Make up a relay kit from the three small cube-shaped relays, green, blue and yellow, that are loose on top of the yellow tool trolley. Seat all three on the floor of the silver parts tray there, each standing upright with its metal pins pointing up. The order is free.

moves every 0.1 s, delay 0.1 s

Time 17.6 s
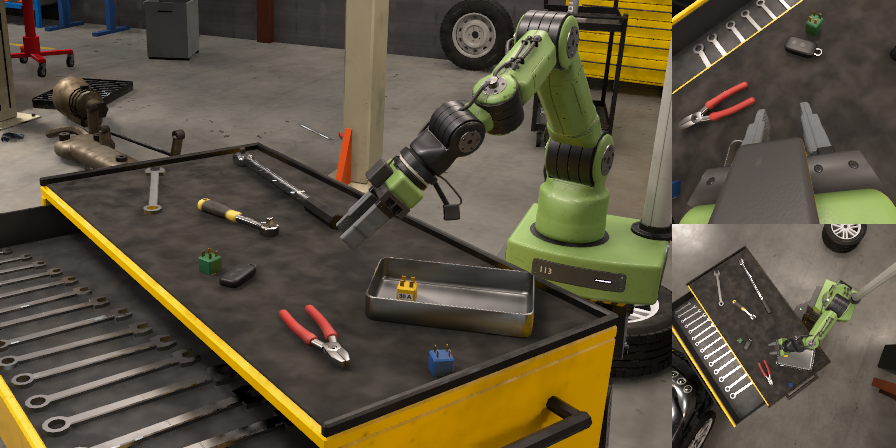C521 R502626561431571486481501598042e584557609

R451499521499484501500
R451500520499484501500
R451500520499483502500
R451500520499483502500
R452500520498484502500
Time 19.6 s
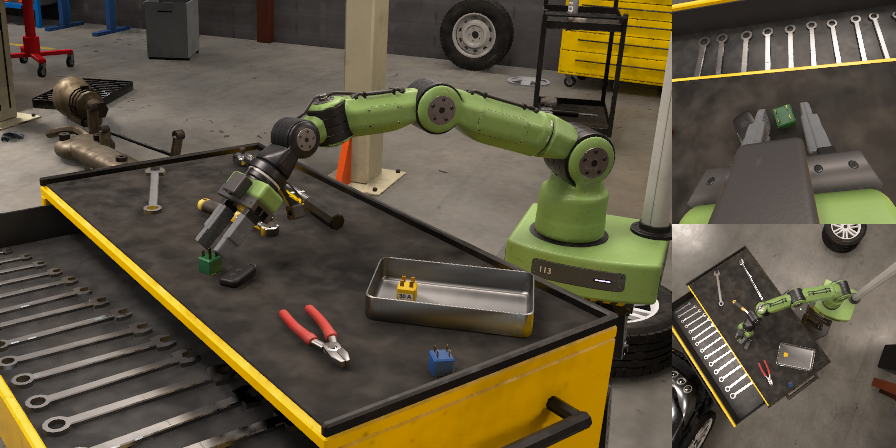C521 R453641574445567451434500575042e545593628

R498508497499500500460
R499503499499500500460
R500500500500500500460
hold
R502499501500500500471
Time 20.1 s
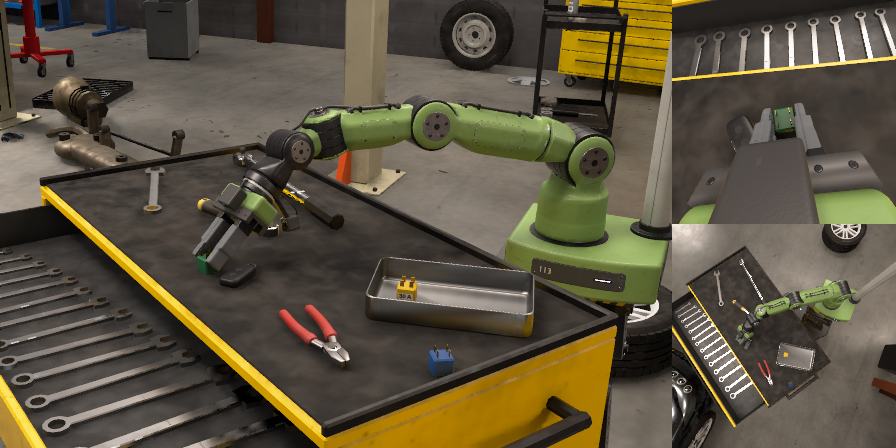C521 R452644573445567451433500575027e543598627

hold
hold
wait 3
R505485504
R510470506
R520460505500496501500
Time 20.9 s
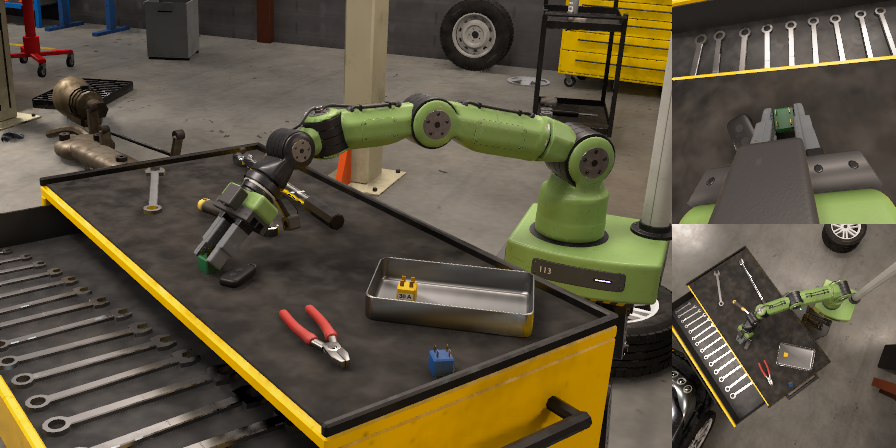C521 R452640573445567451434500575026e545591628

R531461502500492501500
R543472496500490500500
R551486490500490499500
R554494486500490499500
R555497484500490500500
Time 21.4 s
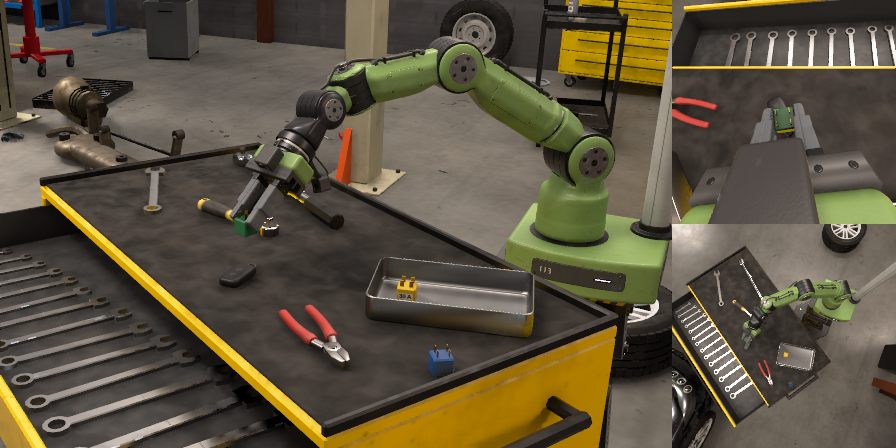C521 R473627571452567443423500564026e558567631

R555499485501490500500
R555499485501490499500
R554499485500490499500
R554499485500490500500
R555499485500490500500
